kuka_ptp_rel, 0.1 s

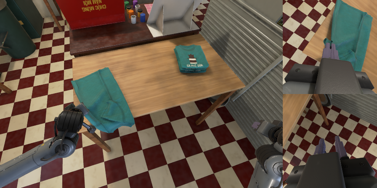R joints 5 11 18 124 21 -99 -9, 475 -461 952, 51 -26 -82, -45 -89 0, 30. L joints 15 53 -44 129 51 -98 50, 465 347 916, 53 39 -76, 71 -69 15, 3. Torso joints 387. Base. Head 8 58. Camera 228 10 1506, 53 7 -85, 14 -99 0

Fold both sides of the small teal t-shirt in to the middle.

L: PTP_REL {A1 2.23, A2 -0.50, A3 -1.70, A4 -0.35, A5 -2.98, A6 -0.10, A7 0.24}
L: GRIP(0.0)
